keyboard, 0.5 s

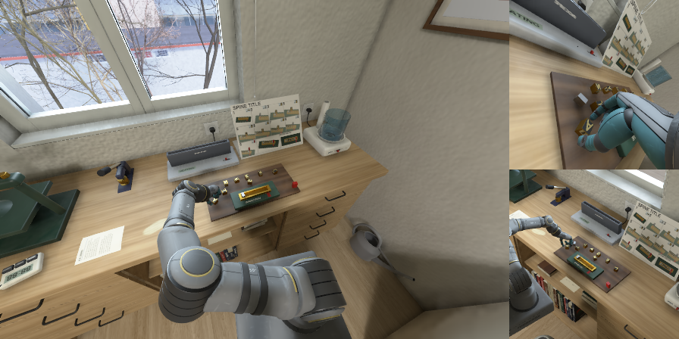R -179 644 426, 0 100 0, 54 0 84, 19, tips 12 17 105, 13 62 106, 6 36 62. Camera 684, 0 72 69, 100 0 0

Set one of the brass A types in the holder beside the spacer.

> f1 x8 thumb 1 6 0 index 0 -6 0
